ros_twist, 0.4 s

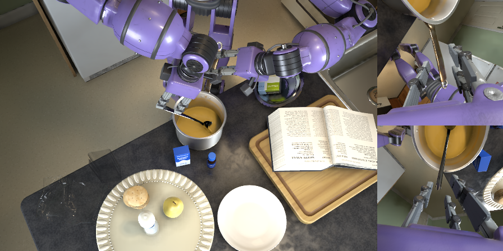R 487 43 196, 3 -31 -95, 99 11 0, 36. L 321 145 152, -19 -74 -65, 30 -67 68, 50. Camera 976 234 1154, -40 -12 -91, -25 97 -2

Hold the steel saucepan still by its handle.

right_twist: {linear: {x: 0.000, y: 0.000, z: 0.000}, angular: {x: 0.00, y: 0.00, z: 0.00}}
right_gripper: {position: 0.036}
left_twist: {linear: {x: -0.013, y: -0.051, z: -0.043}, angular: {x: 0.01, y: -0.02, z: 0.00}}
left_gripper: {position: 0.036}
